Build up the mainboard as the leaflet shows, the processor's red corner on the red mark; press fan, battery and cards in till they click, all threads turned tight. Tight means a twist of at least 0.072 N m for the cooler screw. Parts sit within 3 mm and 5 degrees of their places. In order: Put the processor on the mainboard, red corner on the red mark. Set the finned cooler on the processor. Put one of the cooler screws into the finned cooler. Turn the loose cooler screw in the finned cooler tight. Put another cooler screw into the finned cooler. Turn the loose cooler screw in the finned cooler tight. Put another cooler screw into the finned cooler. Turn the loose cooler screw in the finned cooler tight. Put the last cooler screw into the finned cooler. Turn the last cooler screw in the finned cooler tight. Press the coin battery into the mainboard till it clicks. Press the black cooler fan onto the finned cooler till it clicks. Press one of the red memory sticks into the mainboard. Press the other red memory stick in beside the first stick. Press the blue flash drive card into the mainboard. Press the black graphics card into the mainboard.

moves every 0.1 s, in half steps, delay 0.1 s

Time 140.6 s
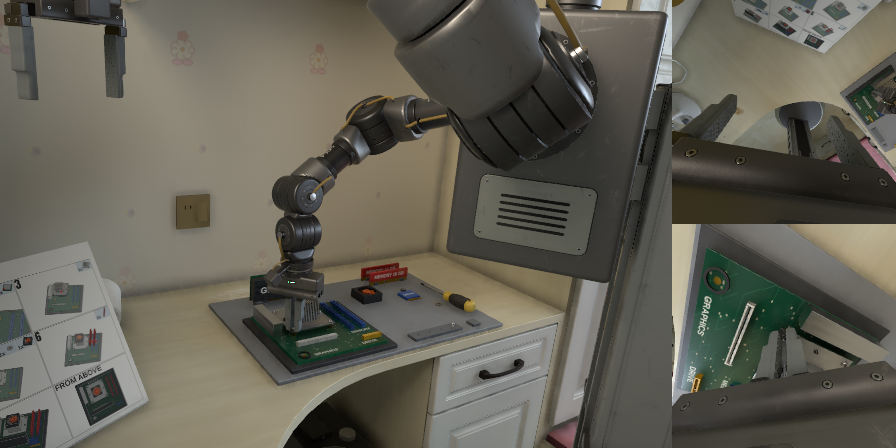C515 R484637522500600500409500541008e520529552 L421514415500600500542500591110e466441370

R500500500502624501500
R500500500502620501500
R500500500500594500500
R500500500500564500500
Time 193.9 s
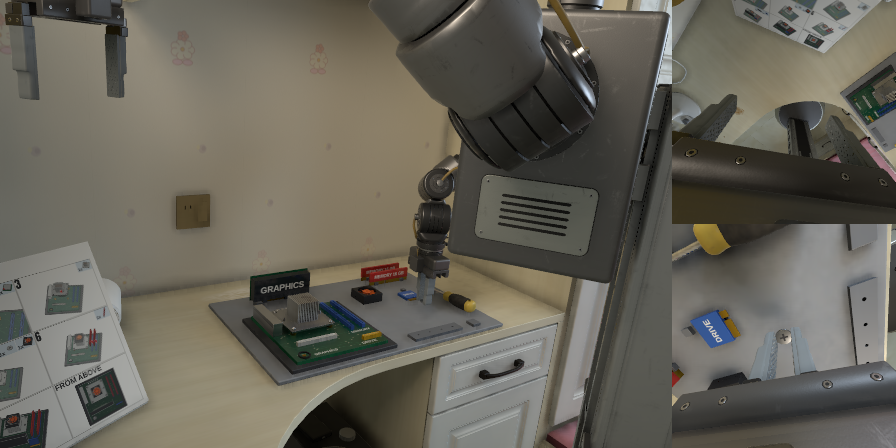C515 R560638570500600500545500411019e603527585 L422514415500600500542500591110e466441370

R403492402500458500500
R402492401500456500500
R403490402500454500500
R402490404500454500500
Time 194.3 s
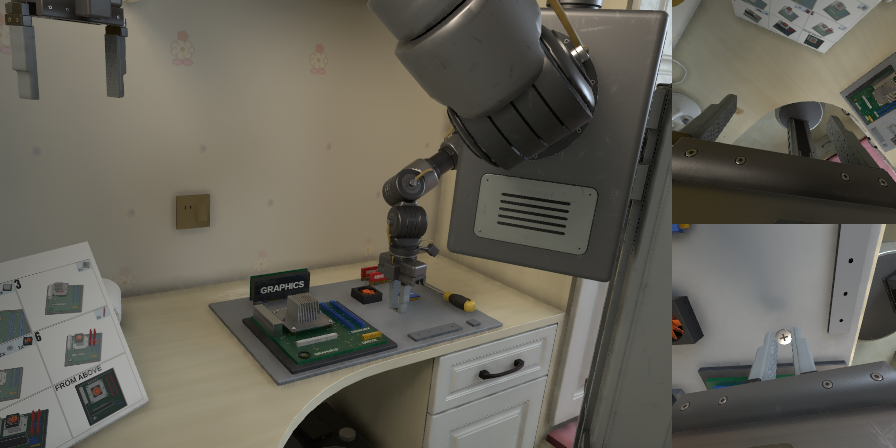C515 R541636551500600500568500427019e583535583 L422514416500600500542500591110e465441370

R403492402498454499500e367526454
R405492403500456500500
R405492403500458500500
R405490403500460500500e366494429
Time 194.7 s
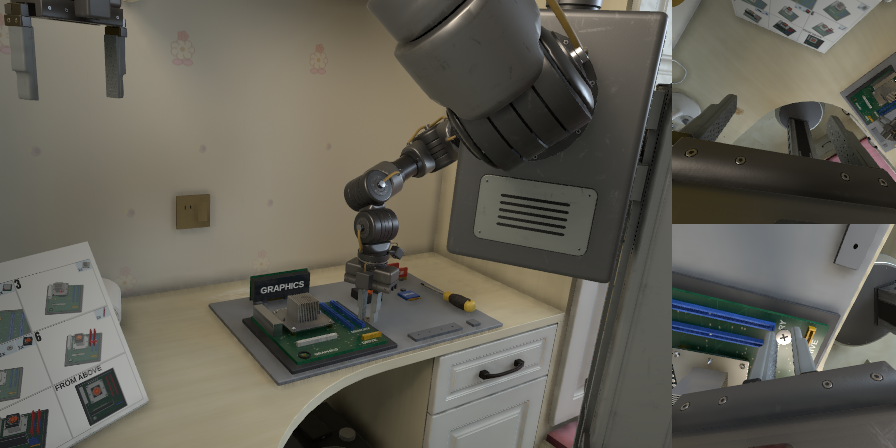C515 R519634529500600500589500455019e551542571 L421514415500600500542500591110e466442370

R405492403500462500500e369484421
R402492404500464500500e377480414
R410496407500468500500e393484409
R425504423500476500500e417488420
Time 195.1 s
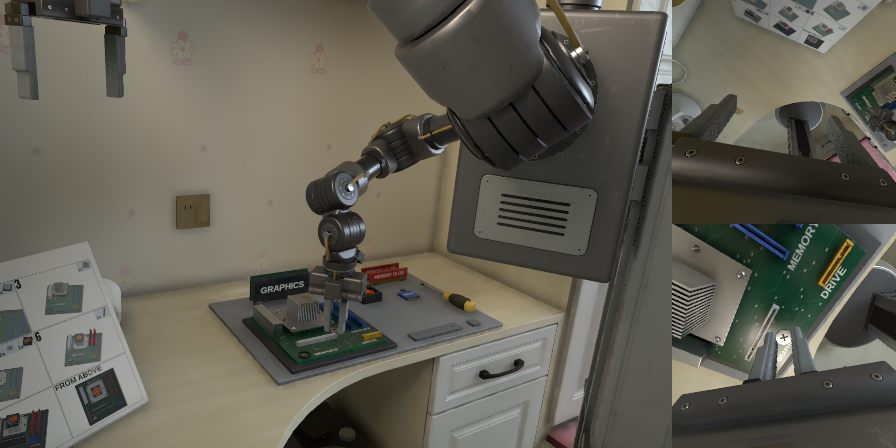C515 R503633512500600500597500476019e532540559 L421514415500600500542500591110e466441370

R447514445500484500500
R472520471
R490518490
hold
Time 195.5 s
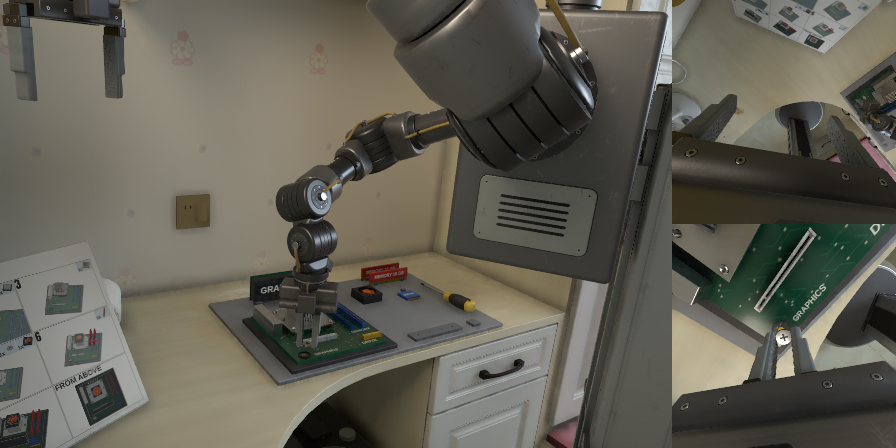C515 R491635500501600500599499489019e520540546 L421514415500600500542500591110e466441370

R502504501
hold
hold
R500508500
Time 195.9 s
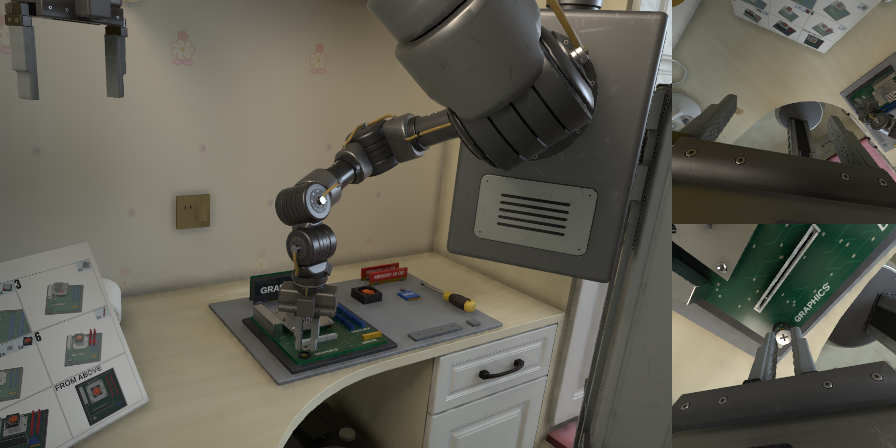C515 R491636500500600500599500488019e520540546 L421514415500600500542500591110e466441370

R497516500
R499518502
R499514502500500503500
R500508500
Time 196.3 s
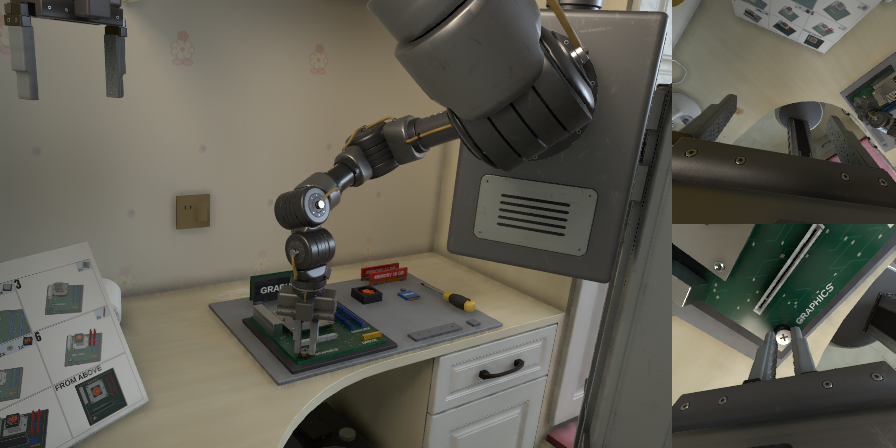C515 R491639500501600500599499488019e521541545 L421514415500600500542500591110e466441370

hold
hold
R500500500500500500510
R500500500500500500508
hold
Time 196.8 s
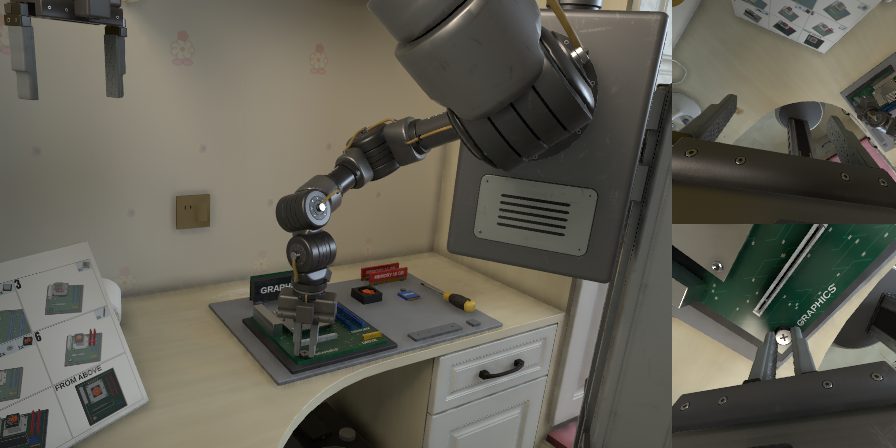C515 R491640500499600500599501488019e521542545 L421514415500600500542500591110e466441370

hold
hold
R500494500
R502490501
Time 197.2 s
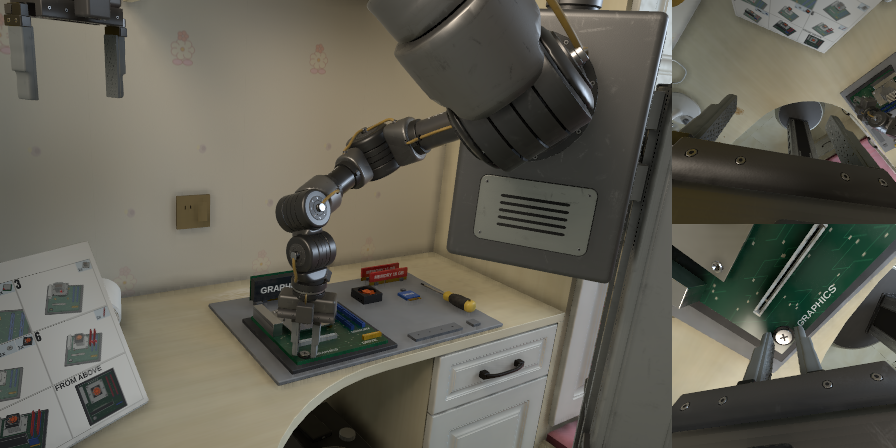C515 R491640500499600500599501488027e521542545 L421514415500600500542500591110e466442370

R502490501
hold
hold
R500500500500500500474
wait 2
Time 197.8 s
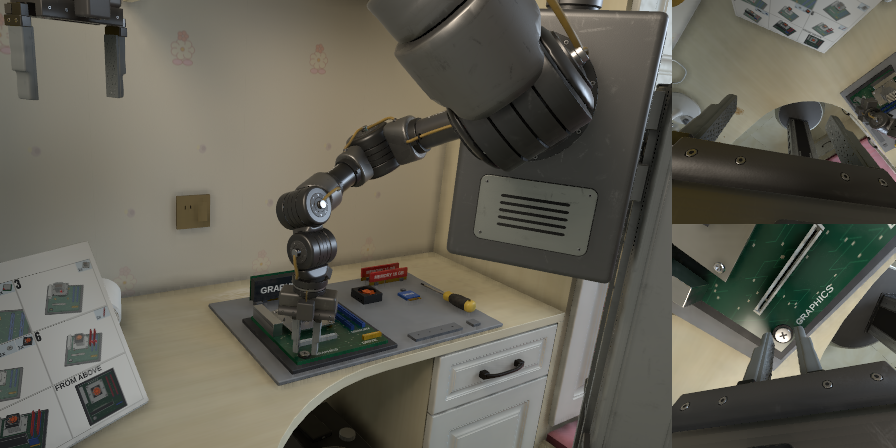C515 R491638500499600500599501488027e521541546 L421514415500600500542500591110e466441370

hold
hold
hold
hold
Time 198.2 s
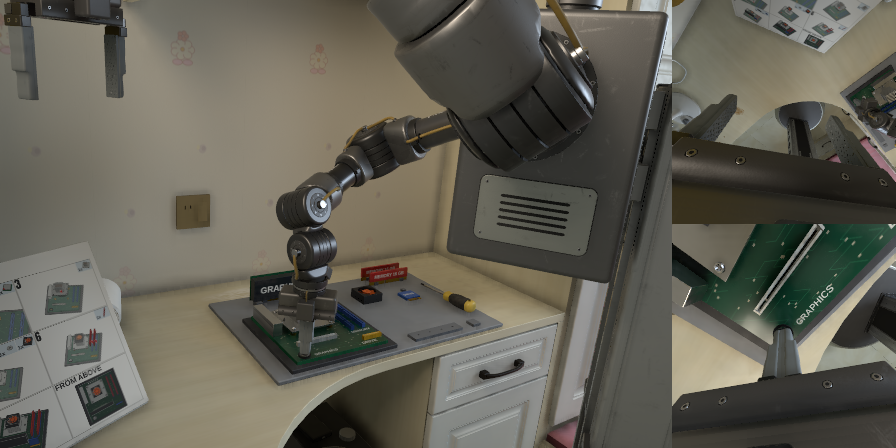C515 R491638500499600500599501489000e521541546 L421514415500600500542500591110e466441370

R500504500
R500510500
R500516500
R500516500
R500520500
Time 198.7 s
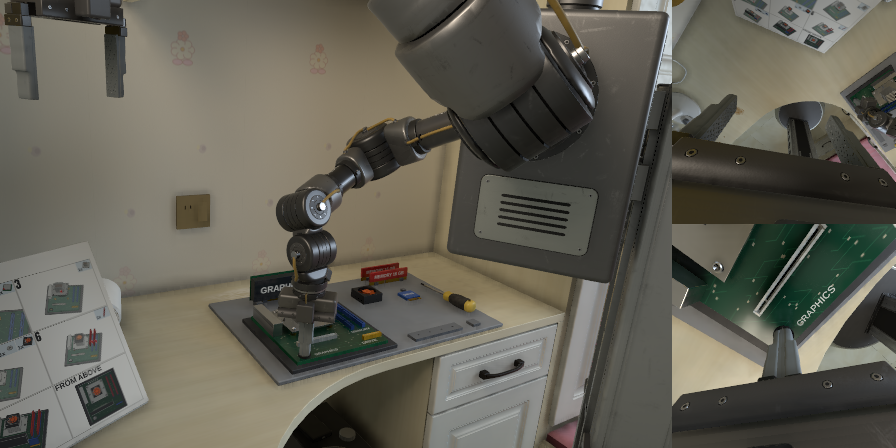C515 R491639500499600500599501489000e521542545 L422514415500600500542500591110e466441370

R500524500
R500526500
hold
hold
R500506500
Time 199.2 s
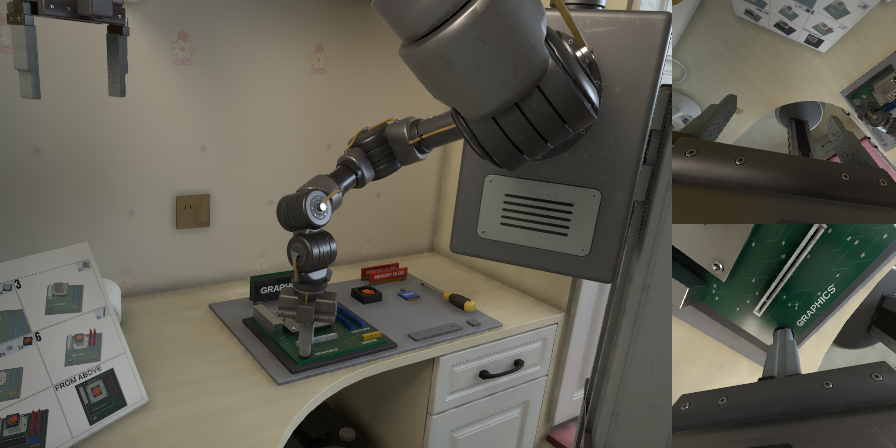C515 R491639500499600501599501489000e521542545 L422514415500600500542500591110e465441370

R502486504
R512466527498506499500
R523452555500512500500
R540462590500522500500e552468577
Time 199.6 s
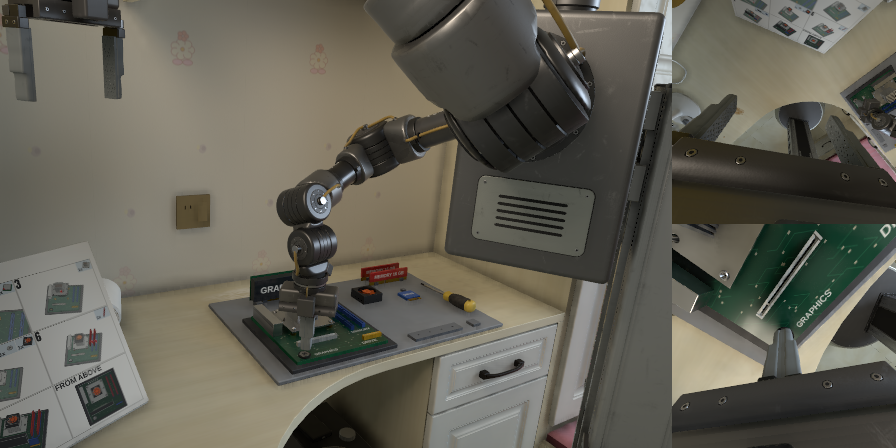C515 R492634505500600500599500485000e524539551 L421514415500600500542500591110e466442370

R550482613500530500500e572472587
R555498629500536500500
R552504630500540500500
R554504628498542499500
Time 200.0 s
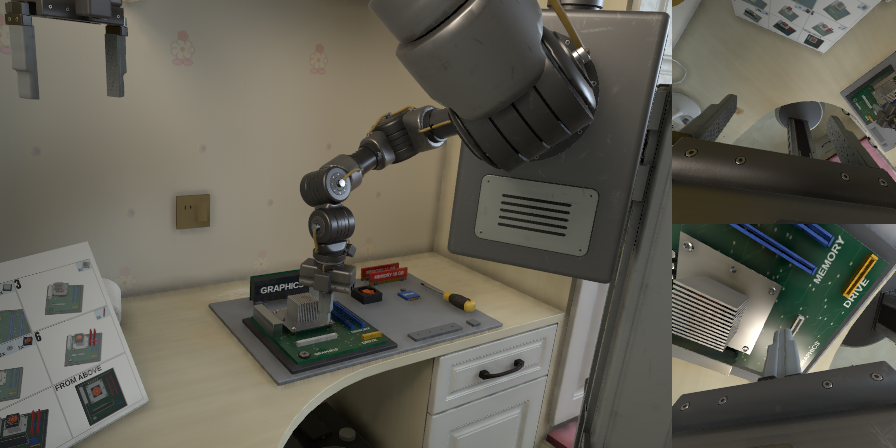C515 R501632525499600500594501466000e535535563 L422514415500600500542500591110e466441370

R554502628500544500500
R556502628500544500500
R556504625500544500540e585480544
R556506628500544500540
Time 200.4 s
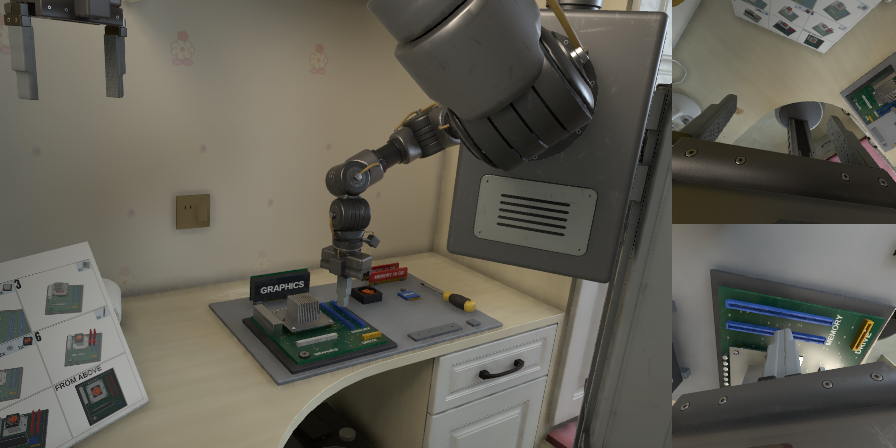C515 R513633554500600500578500437000e559532579 L422514415500600500542500591110e466442370

R550504626500540500540
R552504627500538500540
R549502617500532500540
R541502596502524501540
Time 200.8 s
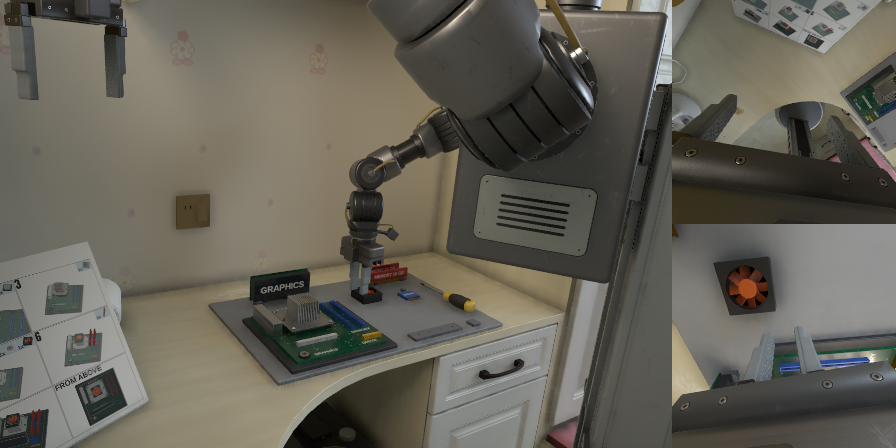C515 R522634576500600500561500421034e570529583 L421514415500600500542500591110e466442370

R531502571502516501537
R517502538
R506500515
hold
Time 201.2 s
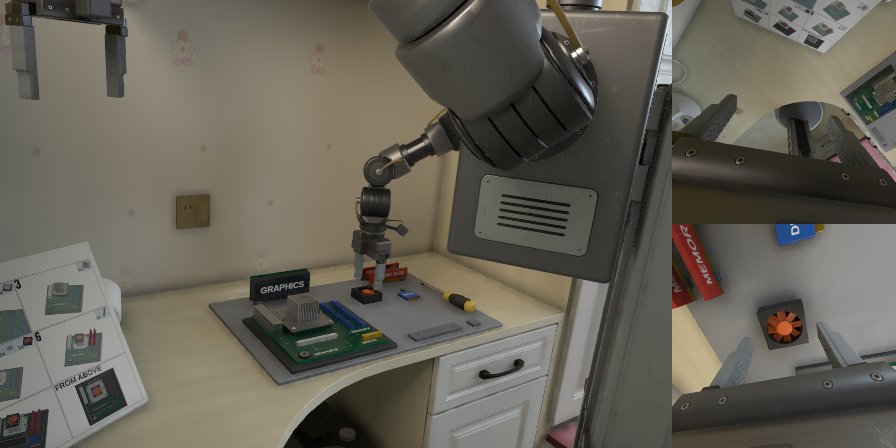C515 R527634588499600500553500415078e576528585 L422514416500600500542500591110e466442370

hold
hold
hold
R500526500
R501550498500502497500e478522489
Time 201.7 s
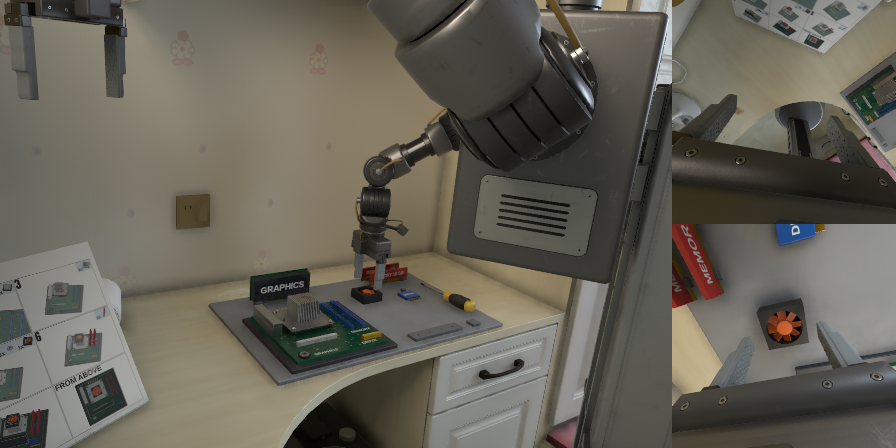C515 R527634588499600500553501415078e576528585 L422514415500600500542500591110e466442370

R501556498
R500542500
R500524500
hold
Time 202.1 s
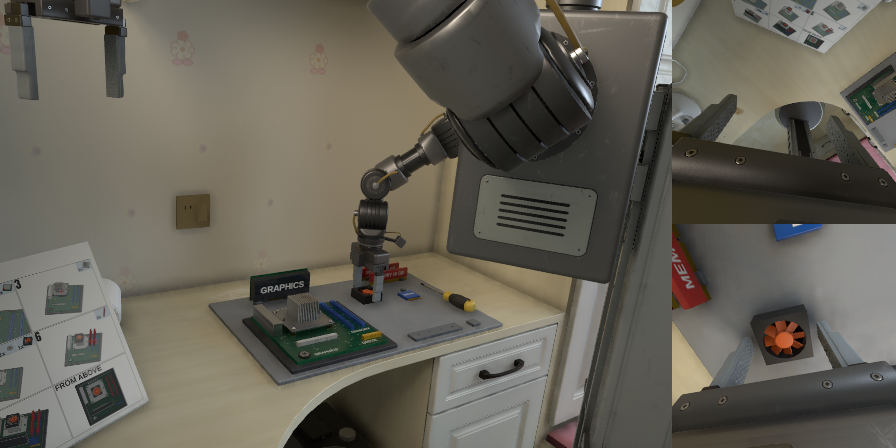C515 R527644588501600500552499415078e572533582 L421514415500600500542500591110e466442370

hold
R500498500502500501460
R500500500502500501460
R500500500500500500460
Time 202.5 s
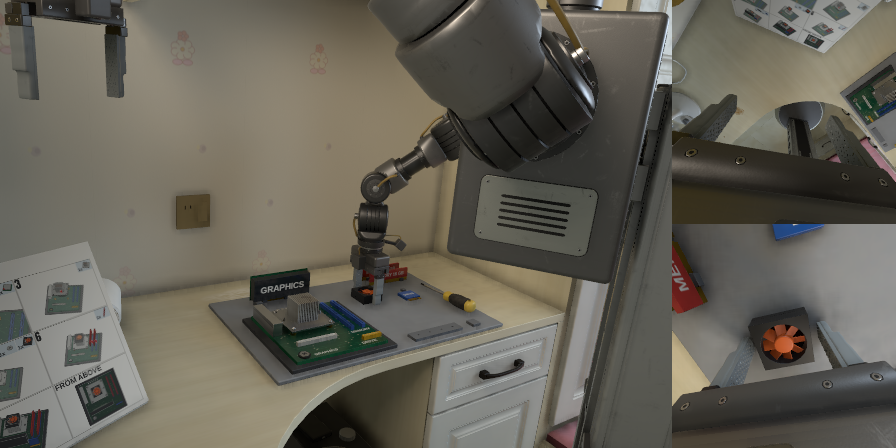C515 R527644588500600500552500415078e572533582 L422514415500600500542500591110e466442370

R500500500500500500460
R500500500500500500490
R500500500500500500490
R500500500500500500490
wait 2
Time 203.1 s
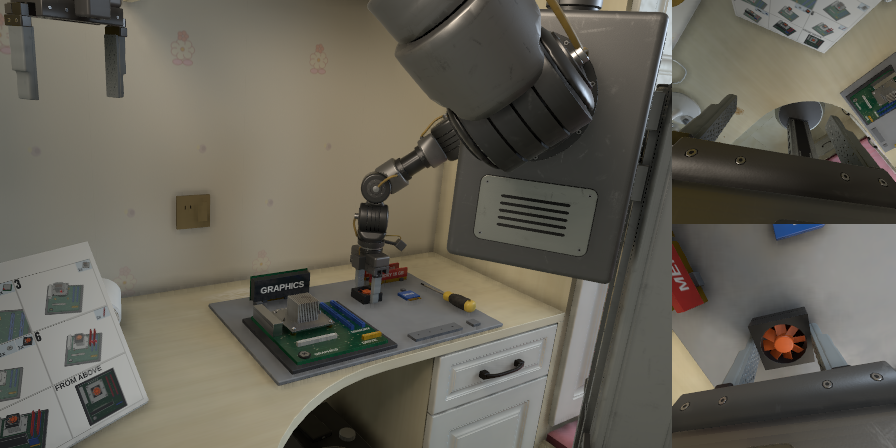C515 R527644588500600501552500415059e572533582 L421514415500600500542500591110e466442370

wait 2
R486472482500488500500
R469446462500470500500
R445434433500444500500
R429440411498420499500
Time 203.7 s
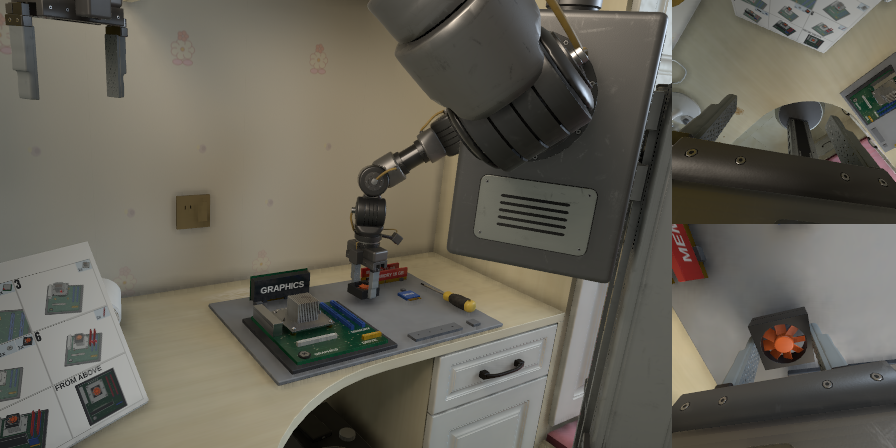C515 R523638583500600501563501422059e572531583 L422514416500600500542500591110e466442370

R420446400498404499500e419474484
R417452400498398499500e411468478
R421456403500396500500
R421456403500396500500
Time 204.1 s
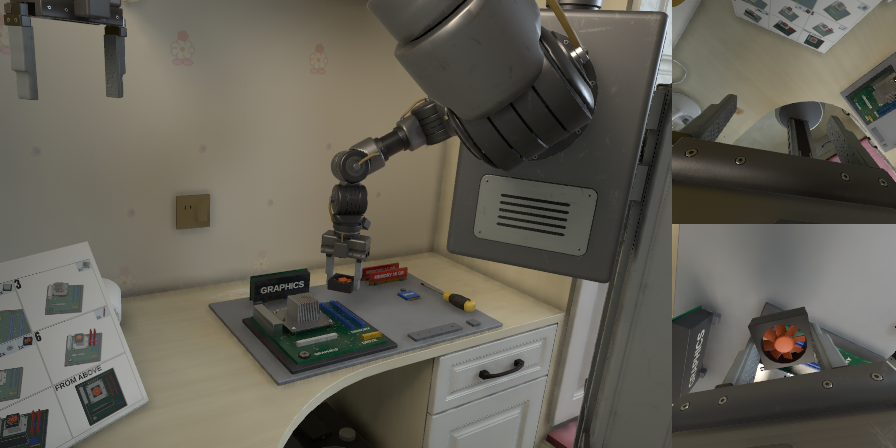C515 R508628564500600500597500475059e559525581 L421514415500600500542500591110e466441370

R420456400500400500500
R419458399498408499500
R431474413498432499500
R447492435500456500500
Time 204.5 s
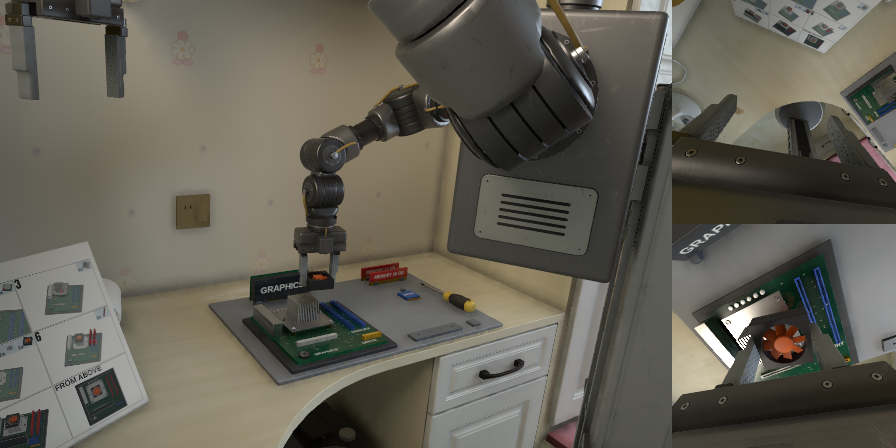C515 R491619543501600500590500544059e536520570 L421514415500600500542500591110e465441370

R472508464500478500500
R490512487
R500510500
hold
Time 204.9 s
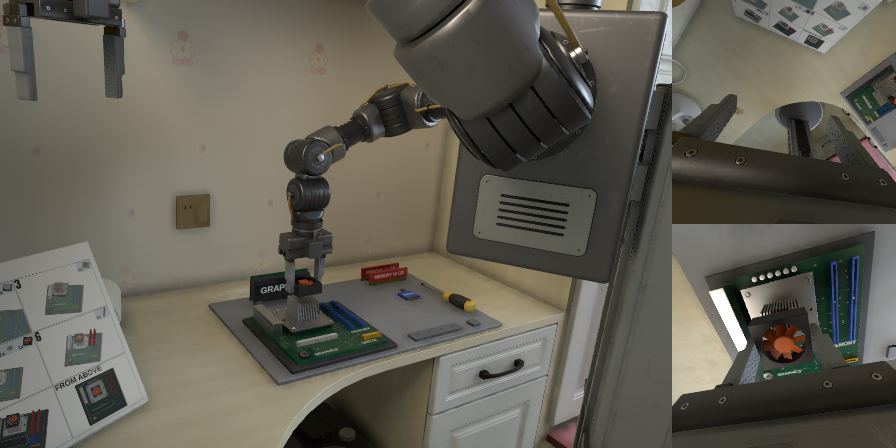C515 R487621538501600500585499553059e532521566 L421514415500600500542500591110e466441370

hold
hold
R500512500
R500526500499498502500
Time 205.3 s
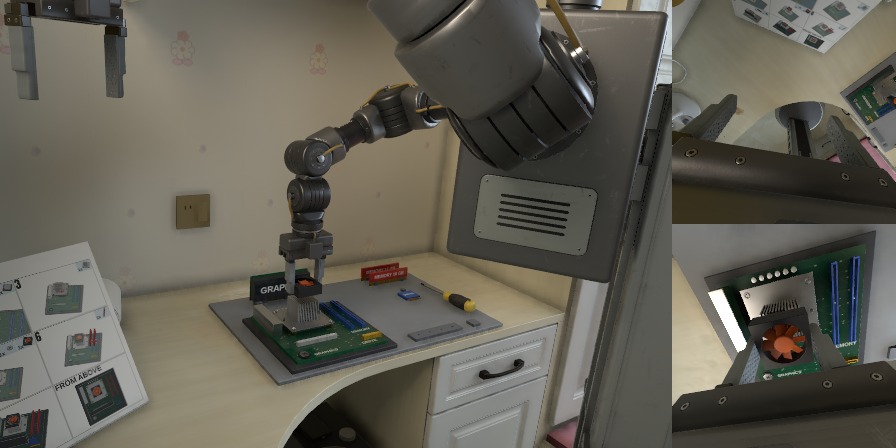C515 R487621538501600500585499552059e532521566 L421514415500600500542500591110e466441370

R502532501
R500524500
R500514500502500501500
hold
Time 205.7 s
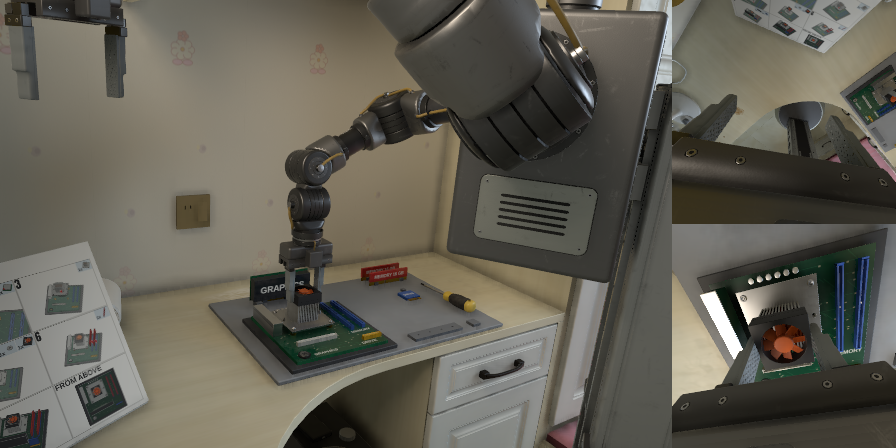C515 R487627538500600500585500553059e532525565 L421514416500600500542500591110e465441370

hold
hold
hold
R500506500
R500512500
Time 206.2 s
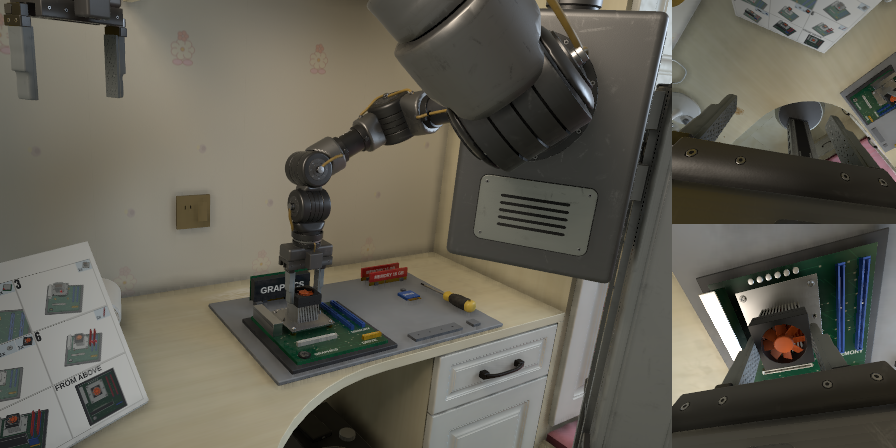C515 R487627538500600500585500553059e532525565 L421514415500600500542500591110e465441370

R501516498
R501524498
R501530498
R501534498
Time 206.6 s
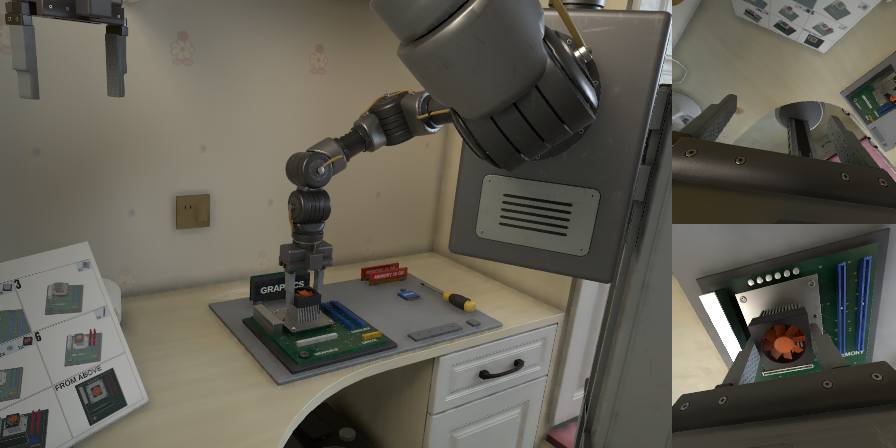C515 R487627538499600500585500553059e532526564 L422514415500600500542500591110e465441370

hold
hold
R501526498e495508494
R501516498
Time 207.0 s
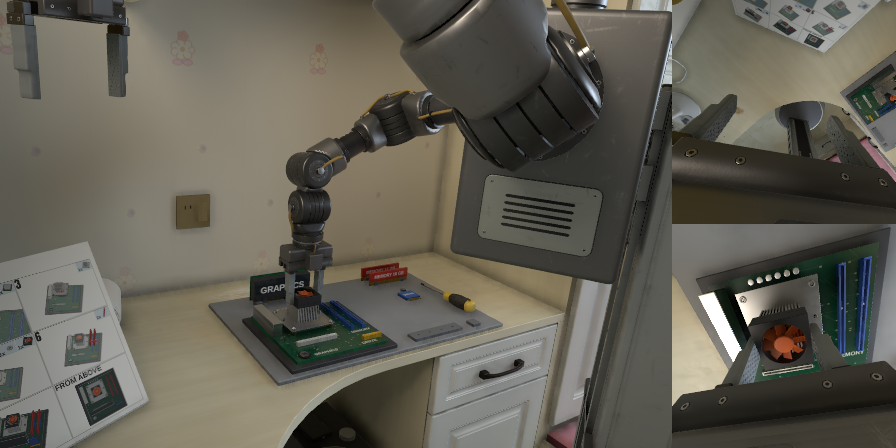C515 R487627538499600500585500553059e532526564 L422514415500600500542500591110e465442370

R501506498
R501498498
R501496498
hold
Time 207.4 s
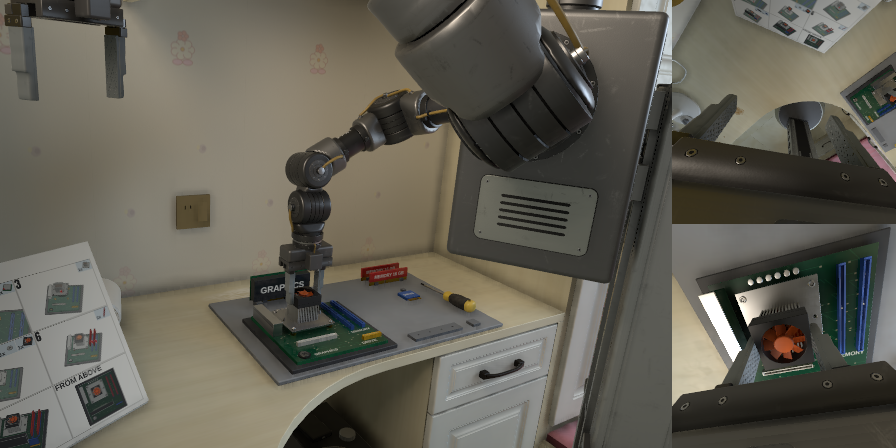C515 R487627538499600500585500553059e531525565 L421514416500600500542500591110e466442370

hold
hold
hold
R500500500500500500500
hold
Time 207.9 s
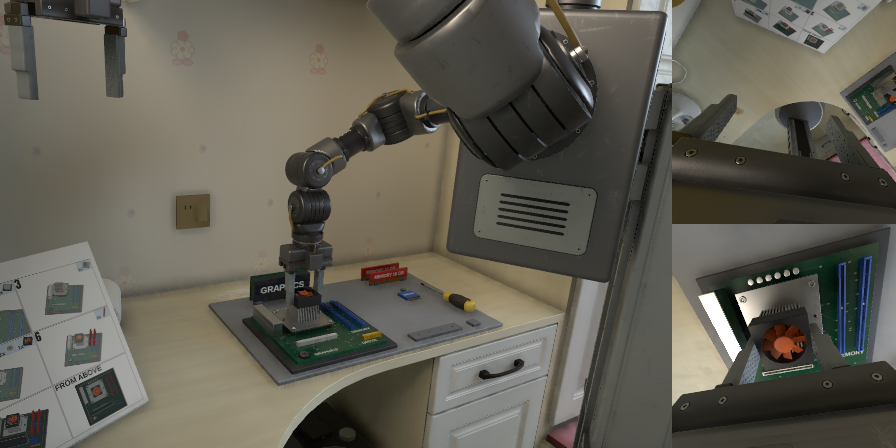C515 R487627538499600500585500553059e531525565 L421514416500600500542500591110e466441370

hold
hold
R500500500500500500514
hold
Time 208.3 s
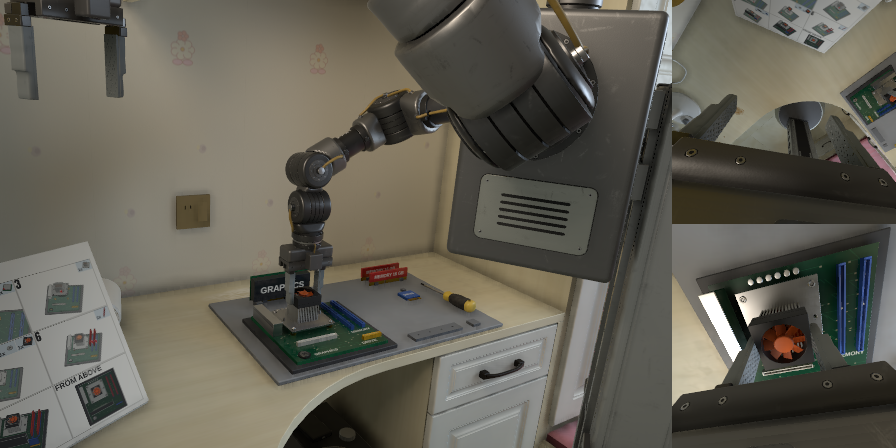C515 R487627538499600500585500553060e531525565 L421514415500600500542500591110e465441370

hold
hold
R501498498
R501480498
R502454501498500499500
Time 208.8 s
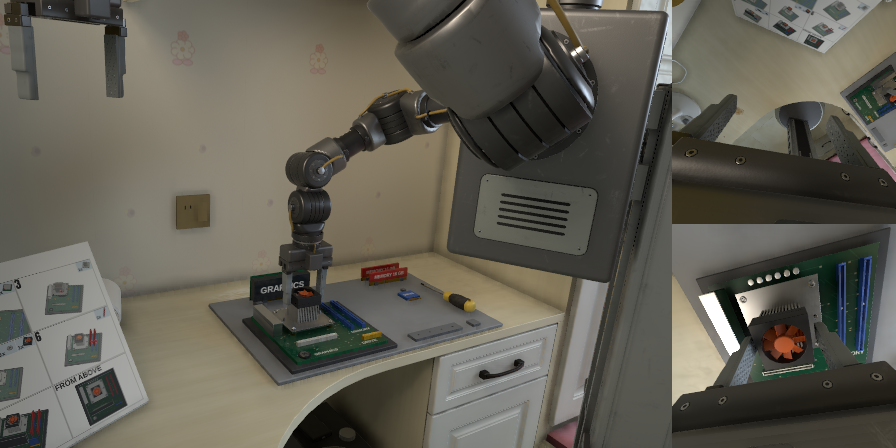C515 R487627538499600500585500553073e532524565 L421514415500600500542500591110e465441370

R509432514498494499500
R522426531500488500500
R543446560501474498500
R563478585501462498460
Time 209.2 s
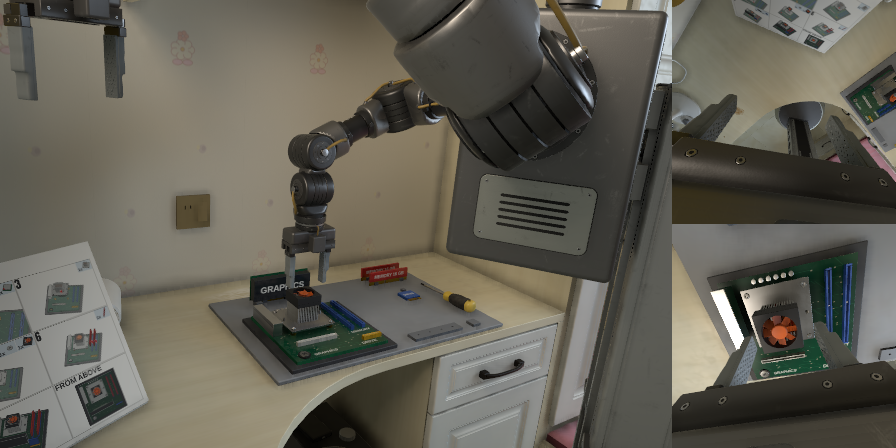C515 R489616541499600500583501556073e535517569 L421514415500600500542500591110e465441370

R574508604498450499460
R576522608498442499460e585490547
R576526608500438500468e583490540
R576526605500434500500e578490533
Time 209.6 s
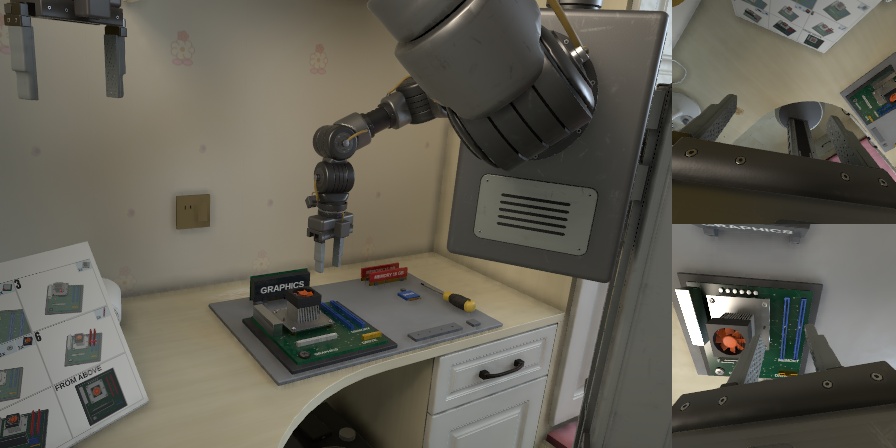C515 R502615559500600500562500579044e550513579 L422514415500600500542500591110e465441370

R575526604500432500500e577494528
R573526605500430500500e569498522
R575528607500430500500e567508518
R576528608500430500500e562512514
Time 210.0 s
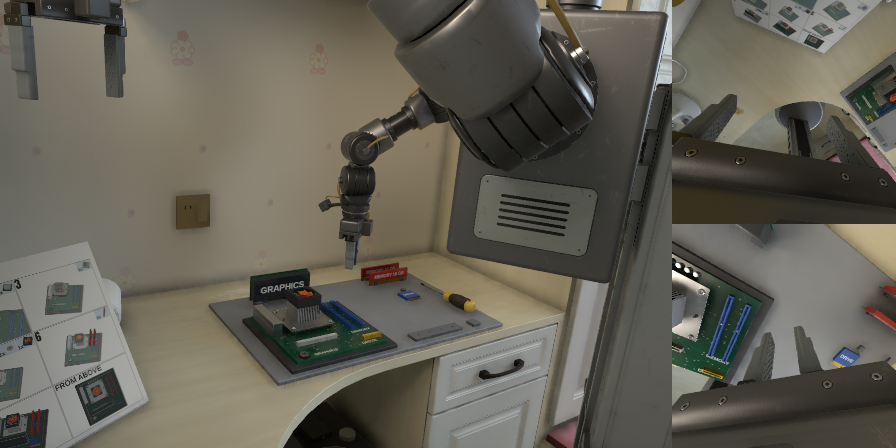C515 R516620580500600500521500598026e564512585 L421514415500600500542500591110e466441370

R576528605502432501500e554510511
R576528605502436501500e547516508
R573526603500442500500e539518502
R569524597500450500500e527526500
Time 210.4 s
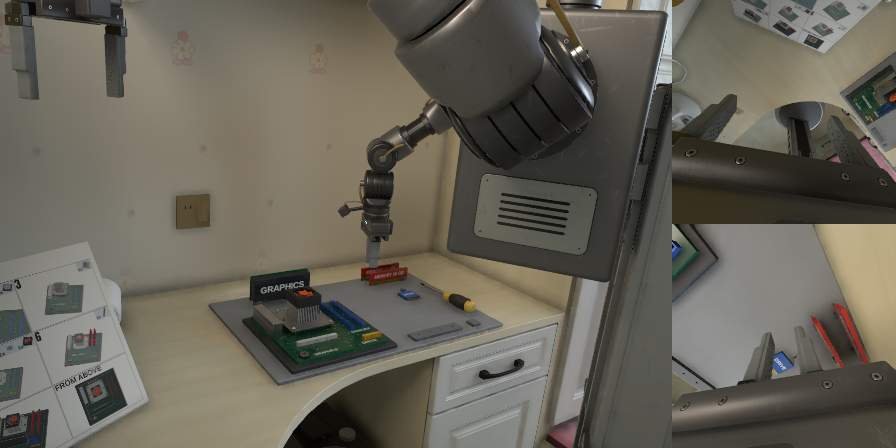C515 R533626604500600500471500596026e577516587 L422514415500600500542500591110e465442370

R557520583500460500500e517526498
R545516564502472501500e508518499
R525508536502484501500
R512502514
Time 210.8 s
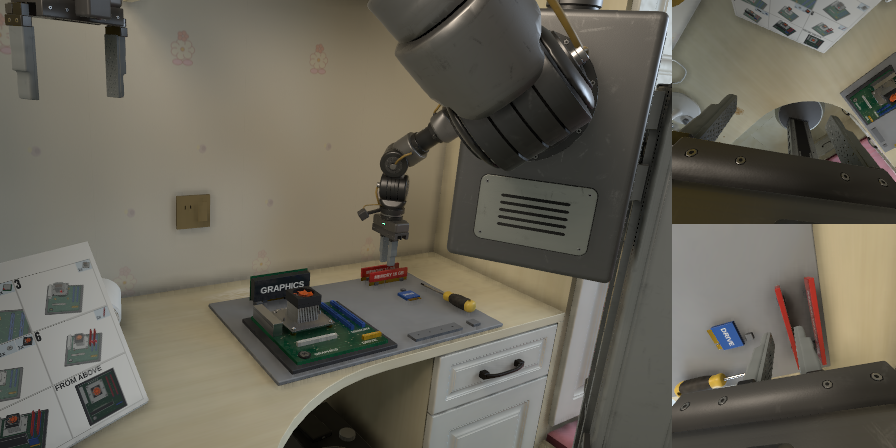C515 R544630619500600500448500586026e579519587 L422514416500600500542500591110e465442370

hold
hold
hold
hold
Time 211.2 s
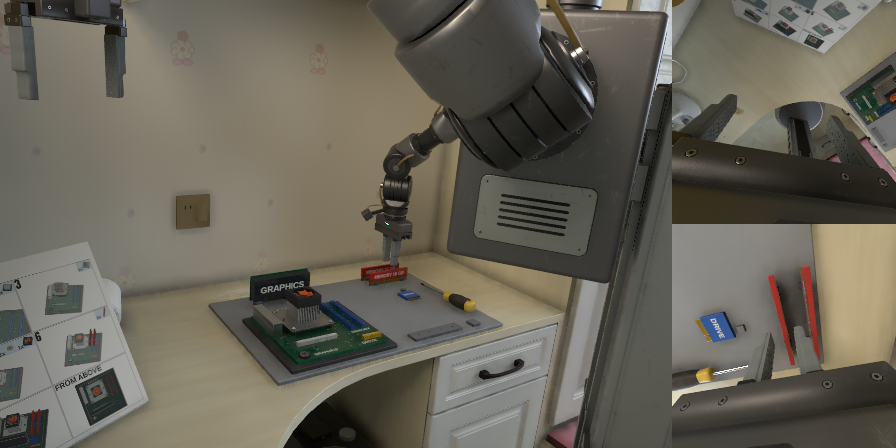C515 R544630620500600500447500585026e579519587 L421514415500600500542500591110e466441370

hold
hold
R498500499
hold
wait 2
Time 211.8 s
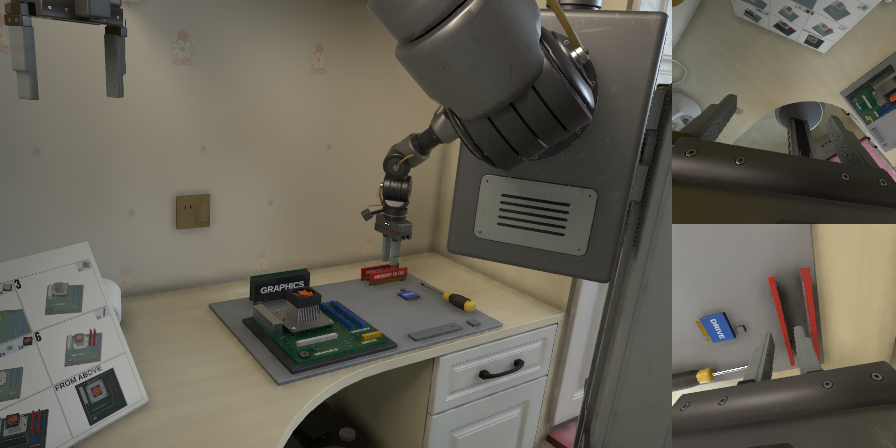C515 R544630620500600500447500585026e579519587 L421514415500600500542500591110e466442370

R502524497
R504544495
R502550497
R500536500
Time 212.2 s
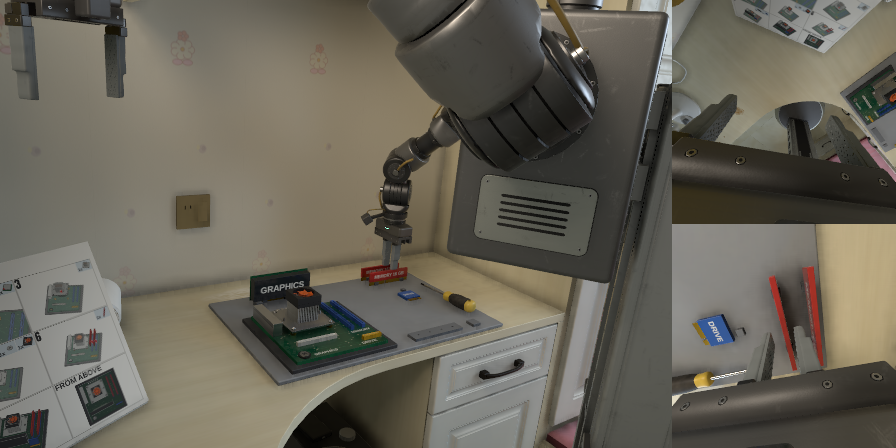C515 R545636619500600500447500585026e576524586 L422514415500600500542500591110e466442370

R502520501
hold
R500500500500500500500
R500498500500500500474
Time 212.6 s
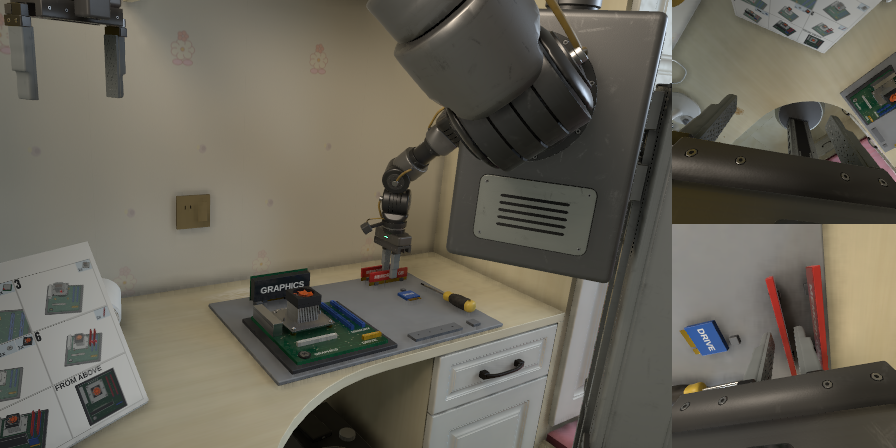C515 R545640619500600500447500585026e575526585 L421514415500600500542500591110e466442370

hold
R500500500
hold
hold
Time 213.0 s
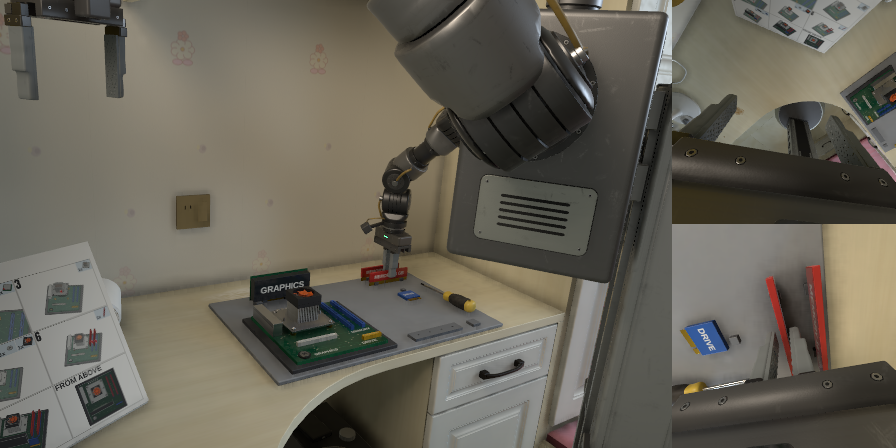C515 R545640619500600500447500585009e575526585 L421514415500600500542500591110e466442370

hold
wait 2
R500480500
R498460496500502500500
R486446475500512500500
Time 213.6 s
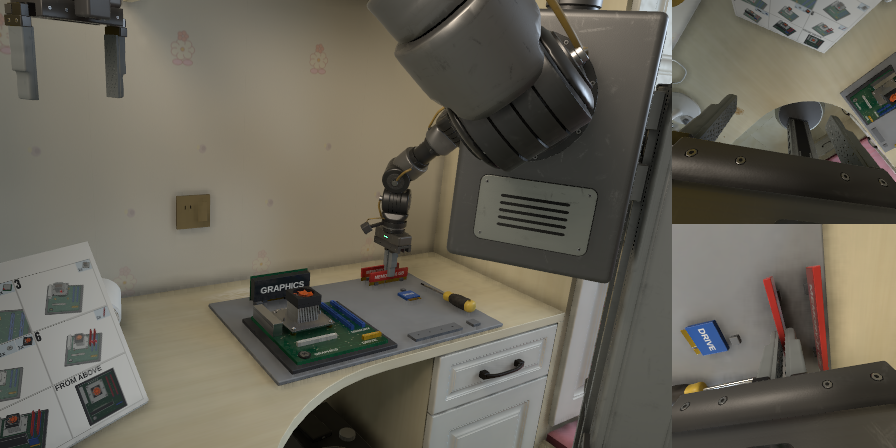C515 R545637619500600500447500585006e577523586 L421514416500600500542500591110e466442370

R474446448500524500500
R454460415500544500500
R442476391498562499500
R434490378498576499500
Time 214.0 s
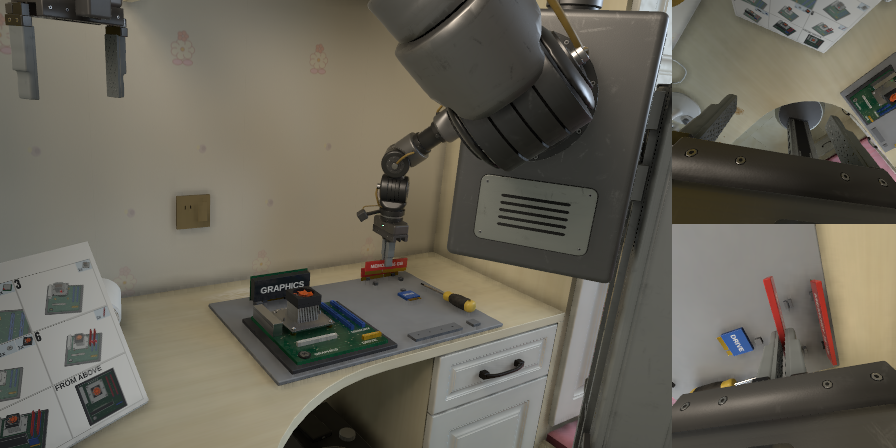C515 R540629610499600500461499592006e581518587 L422514415500600500542500591110e465441370

R433494377498584499500
R434496378500590500500
R434496378500592500500e445522486
R436498376500592500500e436524482
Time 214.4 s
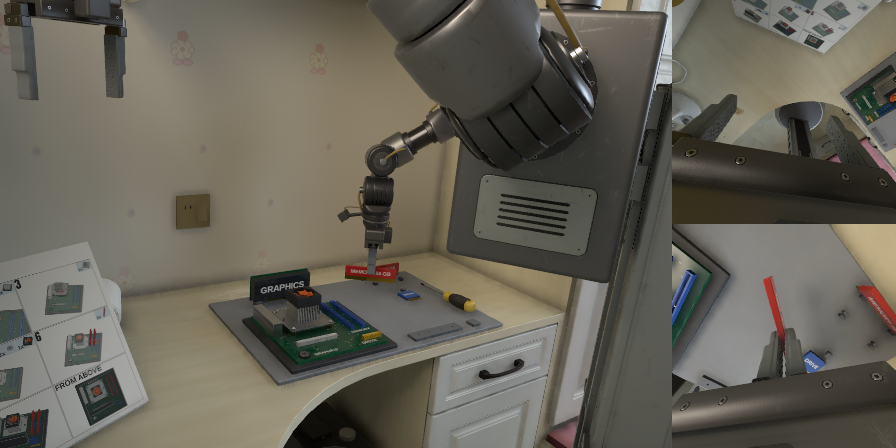C515 R527627587500600500515500599006e576520586 L421514415500600500542500591110e466441370

R433496377500588500500e425524476
R434498378500582500500e422528471
R437500385500572500500e421532465
R449510404498554499500e431530465
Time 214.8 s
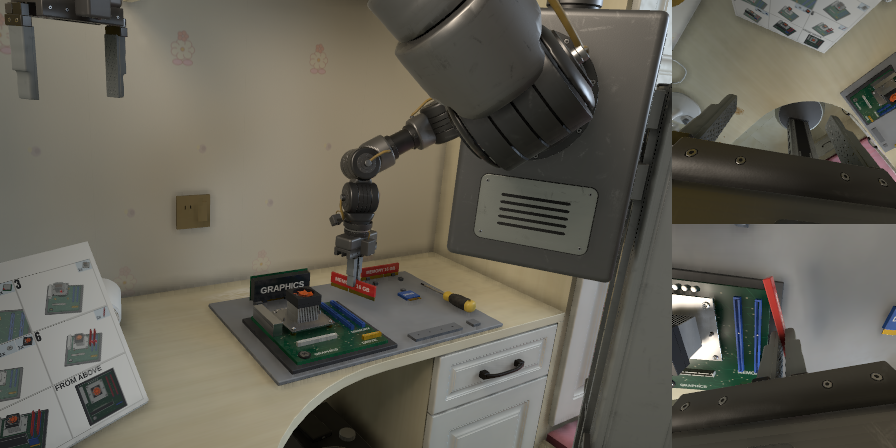C515 R515627562500600500567500574006e562525582 L422514415500600500542500591110e465441370

R463518429498536499500
R481520463500518500500
R494518485
R501512498
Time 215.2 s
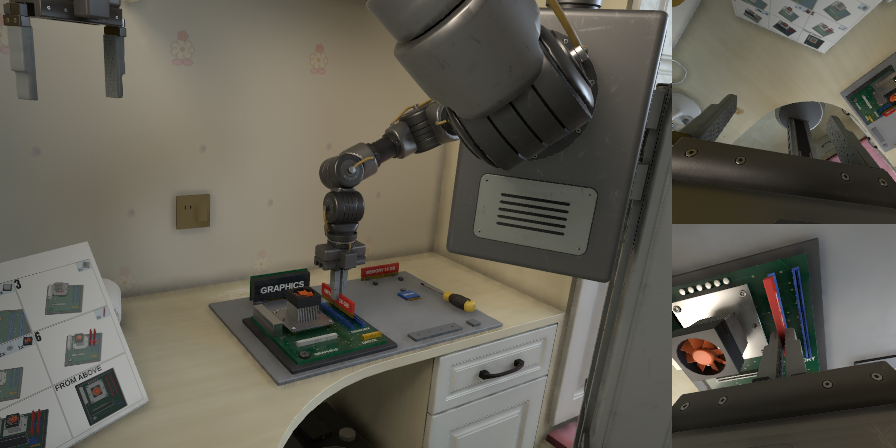C515 R507629547501600500585499553006e551531576 L421514415500600500542500591110e465441370

hold
hold
hold
R500502503
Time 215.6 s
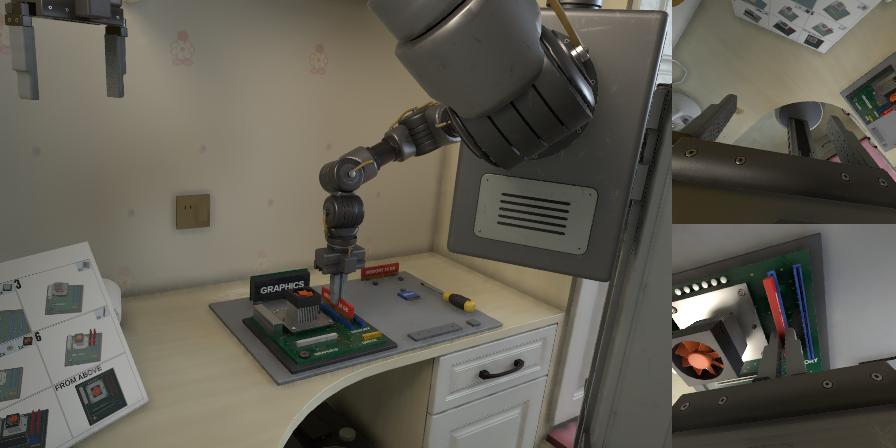C515 R507631547500600500585500553006e551532575 L422514415500600500542500591110e465441370

R500508503
R503514502
R502518501
hold
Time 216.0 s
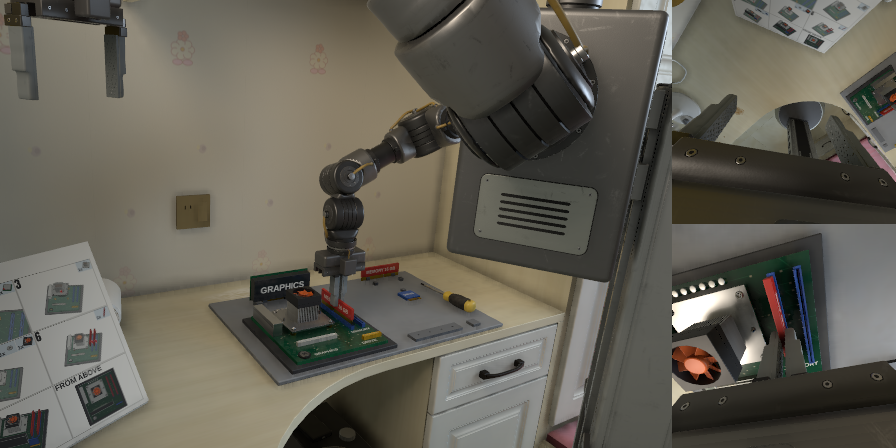C515 R507633547500600500585500553006e551532575 L421514415500600500542500591110e465441370

hold
hold
hold
R500510500
R500516500
